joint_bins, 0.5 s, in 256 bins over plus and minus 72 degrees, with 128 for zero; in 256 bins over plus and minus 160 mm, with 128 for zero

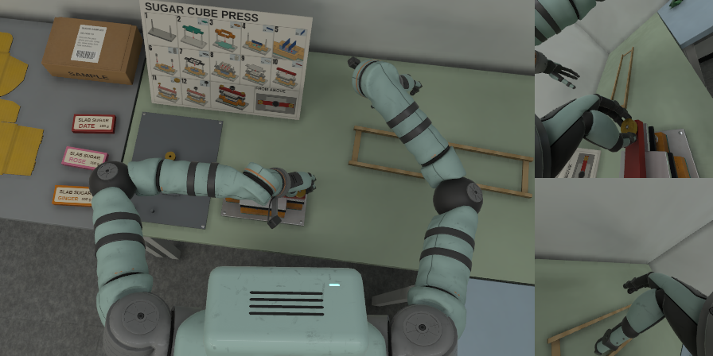R joints 69 38 -43 75 152 143 -142, 616 -256 198, 0 0 -100, 44 -90 0, 81, tips 12 -11 103, 20 89 104, 6 90 105. L joints 72 38 -72 118 70 -70 57, 389 -38 137, 1 0 -100, -49 87 0, 18, tips 12 -28 104, 21 -59 105, 5 -59 105. Torso joints 262. Base. Camera 83 21 1234, 29 1 -96, 4 -100 0

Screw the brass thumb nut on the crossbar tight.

128 128 128 128 128 128 128 255 128 128 128 128 128 128 128 128 128 132 130 127 116 158 146 66 11 129 127 128 128 128 128 128 128 128 128 128 128 128
